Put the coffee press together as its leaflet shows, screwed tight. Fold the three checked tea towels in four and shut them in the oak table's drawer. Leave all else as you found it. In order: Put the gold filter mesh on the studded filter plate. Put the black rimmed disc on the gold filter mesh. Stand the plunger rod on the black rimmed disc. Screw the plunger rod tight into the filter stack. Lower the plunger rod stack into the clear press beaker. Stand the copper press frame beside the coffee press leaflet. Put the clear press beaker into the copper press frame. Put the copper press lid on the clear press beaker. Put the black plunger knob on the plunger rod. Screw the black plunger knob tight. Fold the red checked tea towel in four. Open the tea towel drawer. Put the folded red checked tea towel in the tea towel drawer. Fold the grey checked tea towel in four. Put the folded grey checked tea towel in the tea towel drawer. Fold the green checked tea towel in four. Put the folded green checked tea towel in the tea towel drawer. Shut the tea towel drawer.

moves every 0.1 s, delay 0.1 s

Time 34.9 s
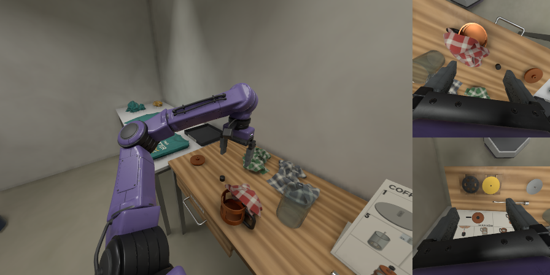C529 R612578227500600500425500566094e599552149 L523581354500600500425500566094e445554341 E551529

E362543
E357544
E368541
E394533
E431522
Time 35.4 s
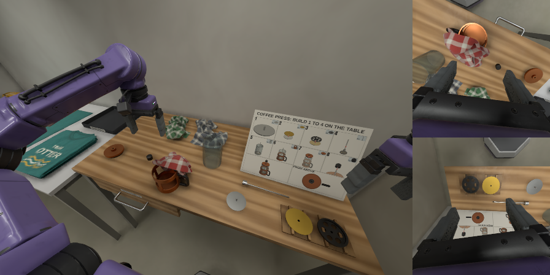C541 R589574296500600500400500507094e626548227 L441576343500600500400500507094e387549285 E514541

hold
hold
hold
hold
hold
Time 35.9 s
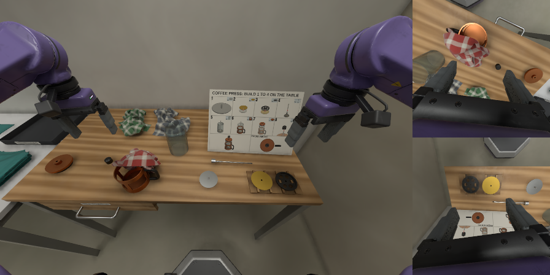C545 R570572316500600500402500483094e623546258 L415574327500600500402500483094e376547258 E500545

hold
R495506508505500501500
R490511515509501501500
R487516521513501502500
R486516523513501502500
R486516523514501502500
R486516523514501502500
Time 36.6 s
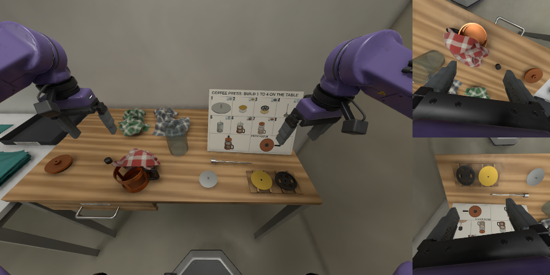C545 R566576322498599512401500484094e623549259 L415574327500600500402500483094e376547258 E500545

R485516522514501503500
R486516522514501503500
R486515522514501503500
R486515523514501502500
R485515523514501502500e501511507
